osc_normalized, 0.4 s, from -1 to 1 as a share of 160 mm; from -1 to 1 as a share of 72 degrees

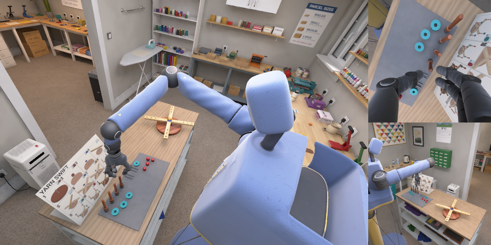R 641 199 176, 0 0 -100, 71 70 0, 28, tips 0 -26 176, 15 24 178, -15 25 178. Base. Camera 89 475 1093, 40 -65 -65, -78 -61 13

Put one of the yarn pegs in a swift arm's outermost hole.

[0.003, 0.001, -0.043, 0.000, 0.000, 0.000, 0.64, 0.000, 0.000, 0.000, 0.000, 0.000, 0.000, 0.000, 0.000, 0.000, 0.000, 0.000, 0.000]
